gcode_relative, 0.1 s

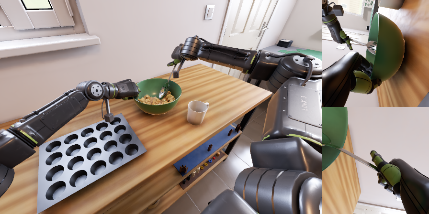R 590 -530 187, 25 -74 -62, 97 22 13, 0, tips 64 97 78, 23 46 59, 5 45 56, -13 41 49, -29 47 55. L 596 -228 83, 57 -35 -74, 26 94 -24, 0, tips 15 -41 124, 21 -53 126, 4 -55 126, -13 -58 121, -28 -50 110. Base. Head -34 39. Camera 93 -50 441, 64 -43 -63, -56 -83 0

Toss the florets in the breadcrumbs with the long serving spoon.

T1 G91 G1 X-5.5 Y5.3 Z3.6
T2 G91 G1 X0.0 Y0.0 Z0.0 A0.0 B0.0 C0.0 S0.6
T2 M100 (thumb) -2.0 13.0 7.0
T2 M100 (index) 1.0 -12.0 7.0
T2 M100 (middle) -0.4 -2.9 0.7
T2 M100 (ring) -0.3 -1.5 1.0
